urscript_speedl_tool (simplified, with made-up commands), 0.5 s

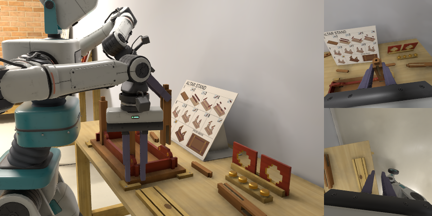R -62 337 734, 0 100 0, -99 0 -15, 25. L 11 217 1130, 63 71 32, 45 0 -89, 30. Base. Camera 494, 0 22 97, 100 -1 0

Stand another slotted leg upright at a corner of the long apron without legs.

right: speedl(in_tool([0.000, 0.000, 0.000, 0.00, 0.00, 0.00]), a=5)
right: rq_move(205)
left: speedl(in_tool([-0.015, -0.001, 0.019, 0.01, 0.01, 0.01]), a=5)
left: rq_move(255)
set_base([0.000, 0.000, 0.000])
